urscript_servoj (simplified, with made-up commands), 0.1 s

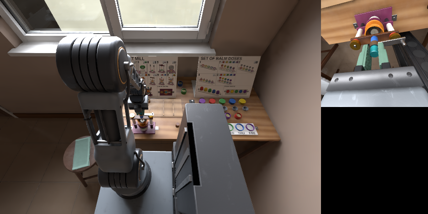R joints 90 14 134 0 32 -1, 59 -318 932, 0 0 -100, -100 -2 0, 19. Torso joints 529. Base. Head -89 54. Camera -59 94 1546, 1 -58 -81, -100 -2 0
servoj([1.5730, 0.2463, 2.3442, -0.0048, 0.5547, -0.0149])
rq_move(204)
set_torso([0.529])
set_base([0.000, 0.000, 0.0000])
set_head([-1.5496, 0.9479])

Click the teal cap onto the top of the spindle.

servoj([1.5731, 0.2502, 2.3479, -0.0053, 0.5473, -0.0146])
rq_move(230)
set_base([0.000, 0.000, -0.0001])
